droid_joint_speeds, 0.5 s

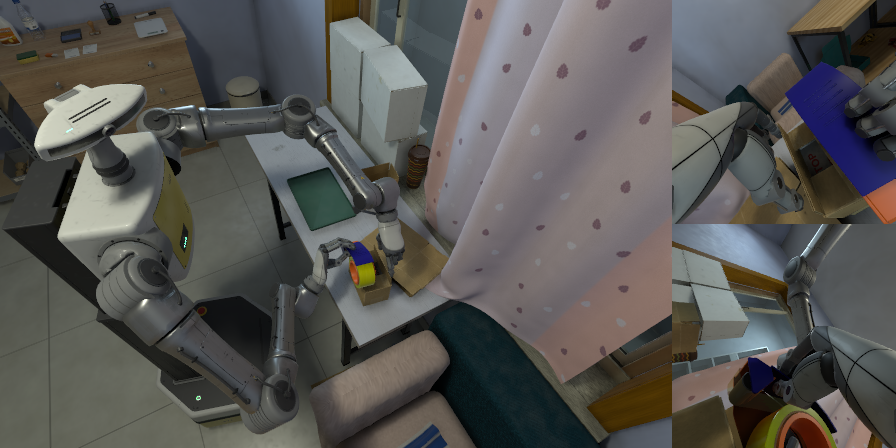R joints 35 41 -82 113 85 62 -98, 578 -25 933, 98 21 4, -16 59 79, 0, tips 17 43 133, 25 56 136, 6 56 134, -10 55 131. L joints 82 28 -88 78 106 -38 -28, 685 -66 891, 0 0 -100, -11 99 0, 60, tips 10 1 134, 16 -103 136, 7 -47 80, -11 -43 71. Torso joints 746. Base. Camera 414 -650 1881, 11 60 -79, 98 -19 0

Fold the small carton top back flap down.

[0.00, 0.05, 0.03, 0.10, 0.04, -0.03, -0.06, 1.00, 0.000, -0.002, 0.000, 0.000, 0.000, 0.000, 0.000, 0.000, 0.000, 0.000, 0.000, 0.000, -0.03, 0.01, -0.11, 0.15, -0.15, 0.15, 0.17, 0.42, 0.000, 0.000, 0.000, 0.000, 0.000, 0.000, 0.000, 0.000, 0.000, 0.000, 0.000, 0.000, 0.002, 0.000, 0.000, 0.000]
